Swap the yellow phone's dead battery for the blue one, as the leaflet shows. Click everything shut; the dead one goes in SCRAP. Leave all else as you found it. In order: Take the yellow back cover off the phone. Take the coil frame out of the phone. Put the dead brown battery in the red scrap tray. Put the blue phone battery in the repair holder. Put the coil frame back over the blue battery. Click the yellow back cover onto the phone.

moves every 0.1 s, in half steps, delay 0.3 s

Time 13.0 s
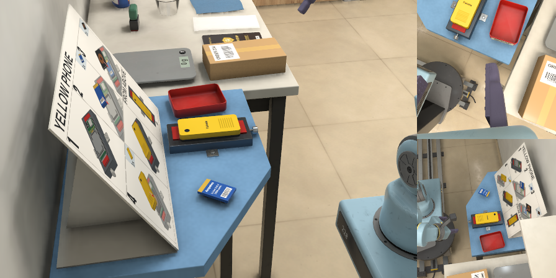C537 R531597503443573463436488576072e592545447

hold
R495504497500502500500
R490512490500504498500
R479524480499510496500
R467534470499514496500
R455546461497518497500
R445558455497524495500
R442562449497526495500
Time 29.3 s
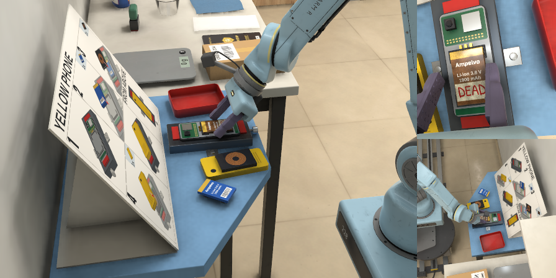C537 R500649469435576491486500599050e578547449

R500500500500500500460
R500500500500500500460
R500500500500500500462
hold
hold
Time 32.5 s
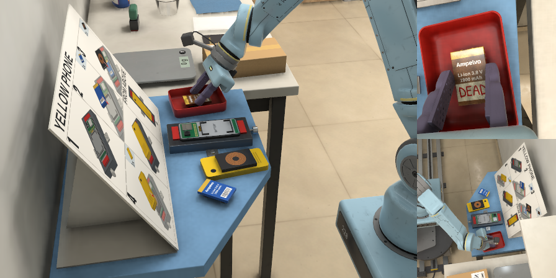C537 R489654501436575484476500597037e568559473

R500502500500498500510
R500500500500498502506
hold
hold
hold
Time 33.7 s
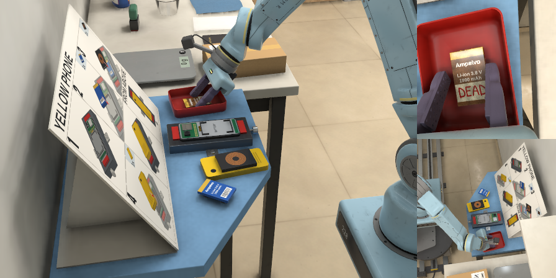C537 R489655501436575484475500597043e568560474

R507448458499512496500
R511472428499522496507
R515492409501526496500
R517502406501526496500
R516506404499528496500
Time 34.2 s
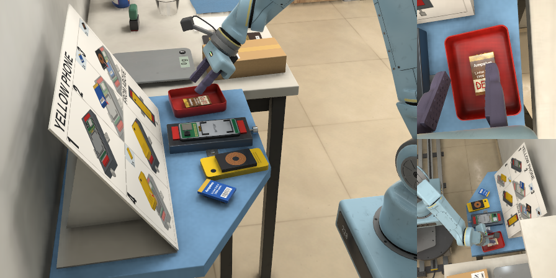C537 R489643497436576486479501598043e571553463

R516506404499528496500
R514506415499522496500
R511504430500518498500
R510504441500516500500
R509502457500512500500
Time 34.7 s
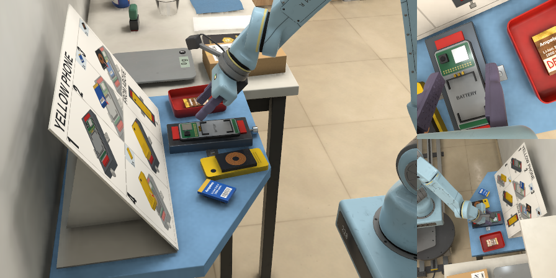C537 R493643472438578502504501600050e578546444

R505502476500508500500
R501502485500504500500
R501502487500502500500
R501502487500504500500
R503502485500504500500
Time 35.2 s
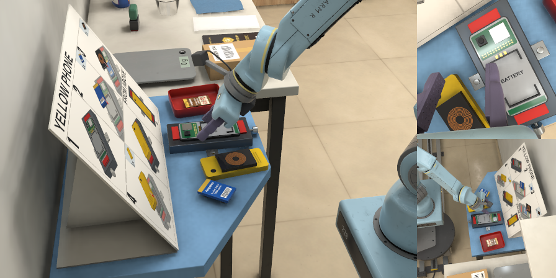C537 R496643458439579511518500598050e581544436

R503502485500504500500
R503502487
R501502487500504502500e497500478
R501500487500504502500e498500474
R503500485500504502500e499500476
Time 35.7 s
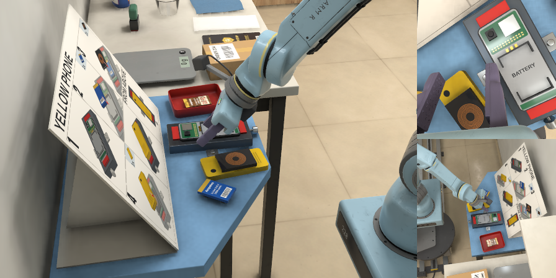C537 R496644455440579512521501598050e581544434

R503500485500506500500e499498478
R501500485e500500480
R501500485500504500500
R503502485500504500500
R503502485500504500500
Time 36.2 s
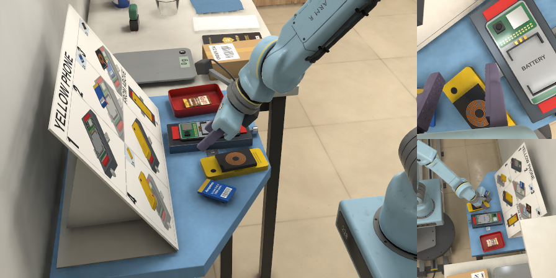C537 R497644451440579515524500597050e581544428

R503502485500504500500
R502502483500504500500
R502502483500506500500
R503500485
R503500485500504500500
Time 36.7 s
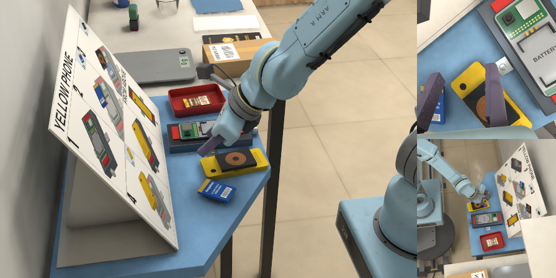C537 R498644447441579517528500596050e581544423

R503502485500504500500
R502502483502504500500
R503500485500504500500
R502500483500504500500
R503502485500506500500
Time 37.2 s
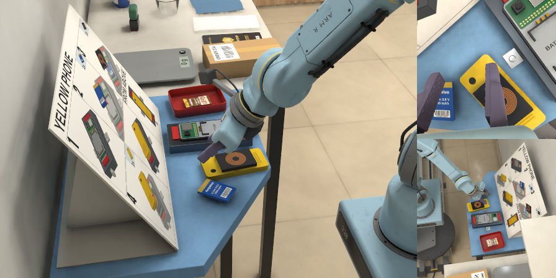C537 R499645443442579519532500595050e581544416

R503504475500508500500
R506504462500510500500
R509502449500512502500
R509502449500514502500
R507502458502512502500
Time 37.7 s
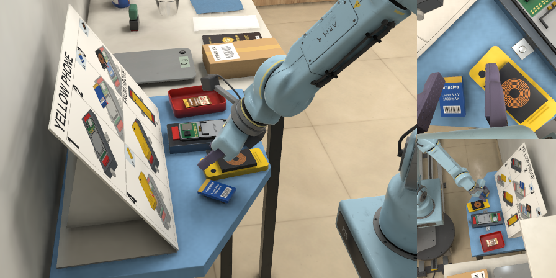C537 R499645438443579522537500593050e582545408

R504502472500508500500
R503500487500504500500
R500500498
hold
hold
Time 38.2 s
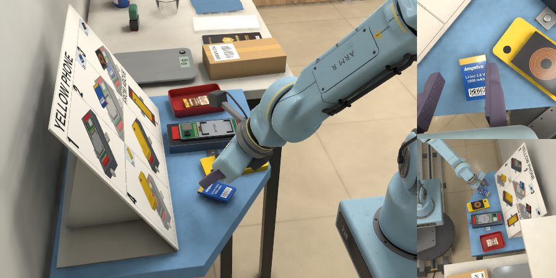C537 R501645427444578529547500588050e585549392

R502512502500498500500
R507524503
R505530503500498500500
R502528500500496500500e475512481
R500526498e476514476
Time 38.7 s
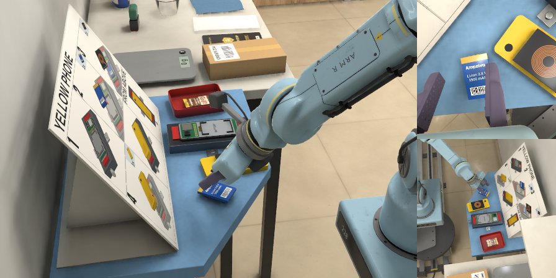C537 R501646426444578529547500588050e585549391

R499522494e481514478
R499512496e489508488
Re497502497
hold
hold
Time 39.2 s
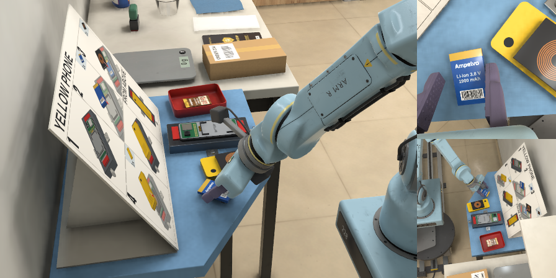C537 R502653426444578528545500589050e579553386

R500500500500500500460
R500500500500500500460
R500500500500500500460
R500500500500500500460
hold
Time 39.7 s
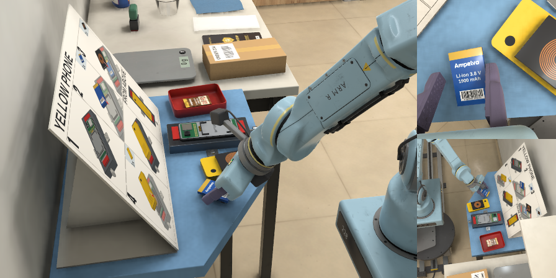C537 R502654426444578528545500589045e578553385

hold
hold
Re501502494
hold
Re499504488
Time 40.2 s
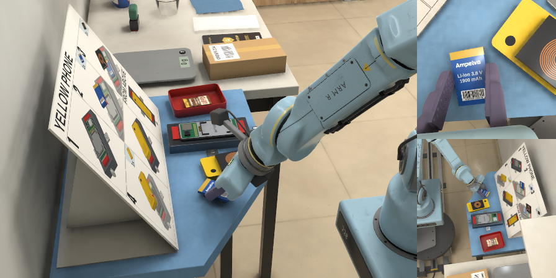C537 R502654426444578528545500589037e578553385

Re499506486
Re501508485
Re501508485
Re501508484
Re500510480
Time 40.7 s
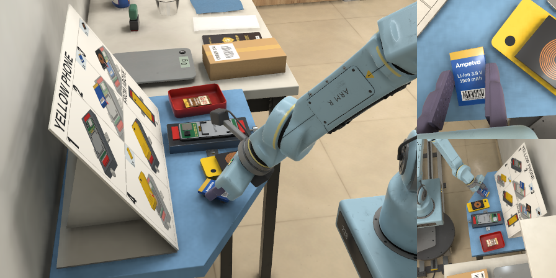C537 R502654426444578528545500589037e578554383

Re499512478
Re499512476
Re498516474
Re498518470
Re496522464
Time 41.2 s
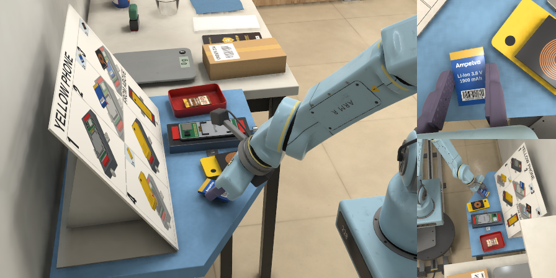C537 R502654426444578528545500589037e578556378

Re495528458
Re497534456
Re494538454
Re492540453
Re489546449
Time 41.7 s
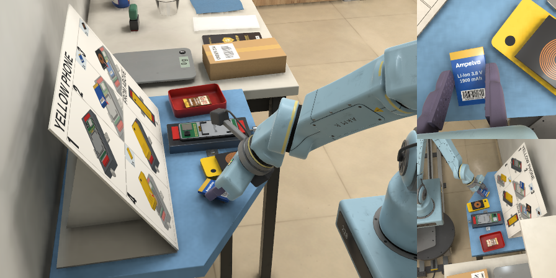C537 R502654426444578528545500589037e577562369

Re487550452
Re488552454
Re486556454
Re482556457
R500488500e495532475
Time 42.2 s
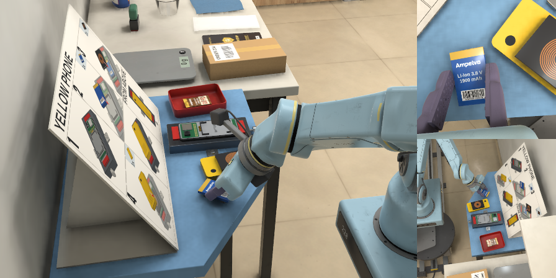C537 R502654426444578528545500589037e575573357

R500472502e512498497
R499458513500496498500
R496450529497490497500
R497460552495480497500
R496480575495470497500
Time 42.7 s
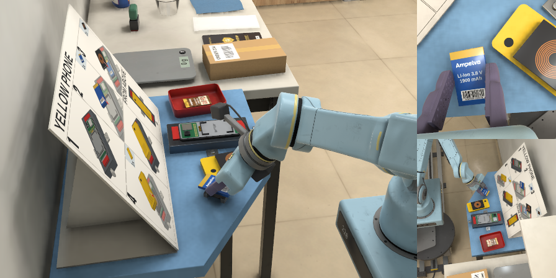C537 R502650427444578528545500589037e574582349

R495494583495468495500
R495498579495470497500
R497500572495470497500
R496500568496472499500
R497498564496474499500e470480597
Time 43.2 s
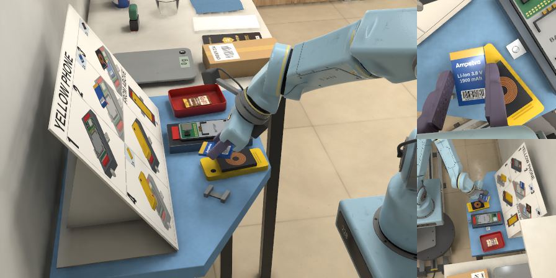C537 R501643443443581512523503597037e568562374

R497498562496474499500e454498573
R497502560496474501500e444510563
R498506558496476501500e442516562
R499516543496484501500e451518547
R499526525498492500500e461518529
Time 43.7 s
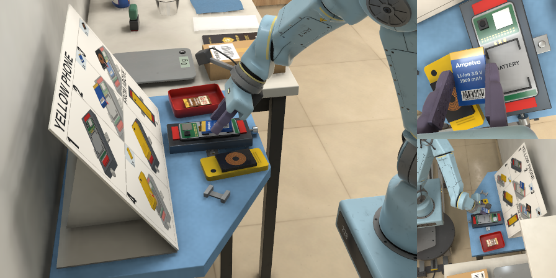C537 R500643461443582493497507600037e559553403

R500522508
R500510502
hold
hold
R500506500
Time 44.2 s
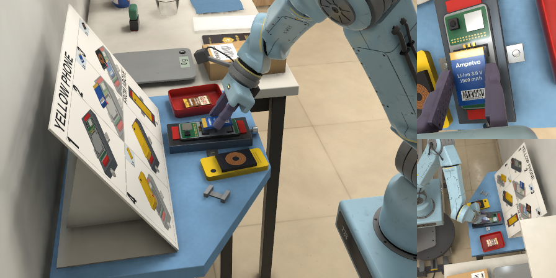C537 R500648469444581485487509599037e548557414

R498510500498500500500
R496508499498500502500
hold
R498502500499500506500
R498502500498500511500
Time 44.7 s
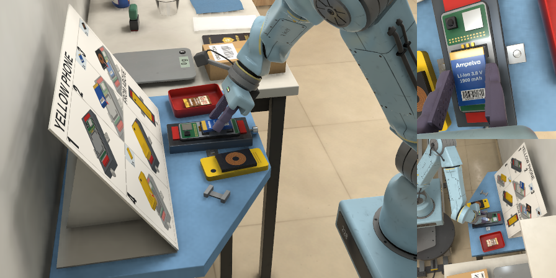C537 R500649469444581485487510599037e546558414

R498502502500502508500
R499500504503500503500
R501502504509500502500
R500502502515500503500
R500504500513500501500
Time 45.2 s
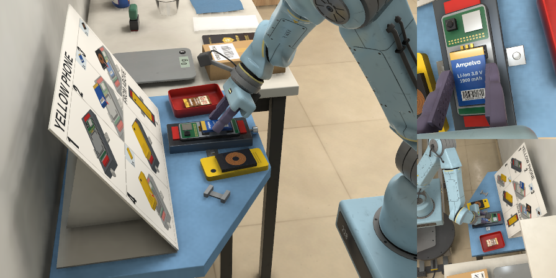C537 R500650469439578485487509599037e546558416

hold
hold
R500504500500500500510
R500504500500500500509
hold
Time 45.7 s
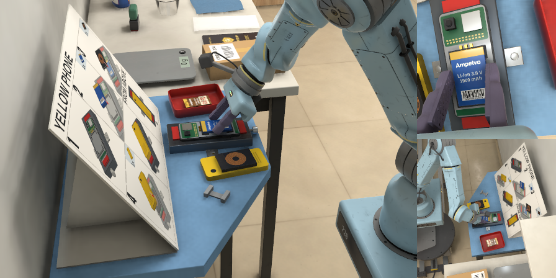C537 R500650469438578491486501599037e547558413

hold
hold
hold
R501488504
R502472500
R509464474502496498500
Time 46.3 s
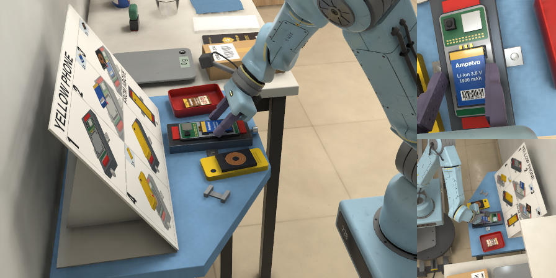C537 R500650469437577491486501599046e547558413

R518470441501490496500
R526488421501486496500
R527506414501486496514e553484460
R520512430502490498500
R513508454502492498500
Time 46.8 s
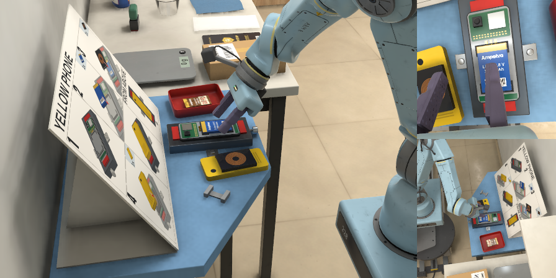C537 R502643461439579488481501598046e557553410

R506504478
R503502493
hold
hold
hold
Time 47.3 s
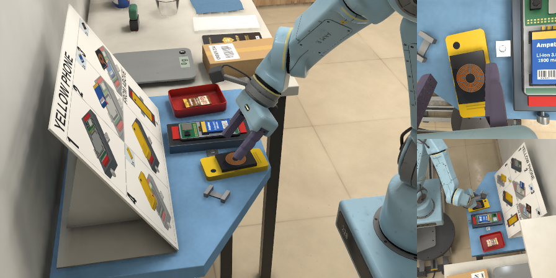C537 R506645448442580485474500597060e566550402

hold
R502512502
R504524501
R504530499
R505528497
R503526495
R503520495
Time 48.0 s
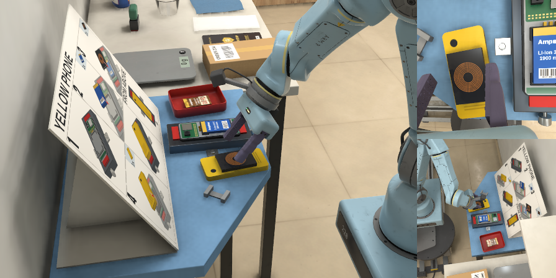C537 R507647448442580484474500597060e564551403

hold
hold
R500500498
hold
R500500500500500500460
